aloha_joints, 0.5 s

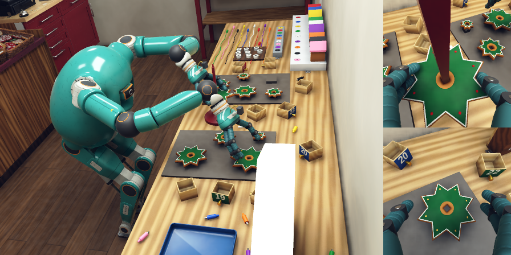R joints 100 63 -45 69 -133 81 -44, 764 -396 84, 58 -30 -75, -40 -92 6, 111, tips 0 -65 145, 12 64 147, -12 64 147. L joints 115 32 -59 98 -132 86 -30, 602 -104 114, 67 -27 -69, -42 -91 -5, 96, tips 0 57 146, 12 -52 147, -12 -61 146. Torso joints 346. Base. Camera 920 -1399 866, -27 79 -56, 96 23 -14
[2.016, 0.562, -1.028, 1.709, -2.296, 1.505, -0.520, 0.76, 0.000, 0.057, 0.146, 0.012, -0.052, 0.147, -0.012, -0.061, 0.146, 1.739, 1.099, -0.789, 1.200, -2.320, 1.411, -0.772, 0.88, 0.000, -0.065, 0.145, 0.012, 0.064, 0.147, -0.012, 0.064, 0.147, 0.346, 0.000, 0.000, 0.000]

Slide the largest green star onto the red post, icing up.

[1.920, 0.553, -1.097, 1.736, -2.397, 1.441, -0.473, 0.64, 0.000, 0.047, 0.146, 0.012, -0.049, 0.147, -0.012, -0.046, 0.148, 1.739, 1.099, -0.789, 1.200, -2.320, 1.411, -0.772, 0.88, 0.000, -0.065, 0.145, 0.012, 0.064, 0.146, -0.012, 0.064, 0.146, 0.346, 0.000, 0.000, 0.000]
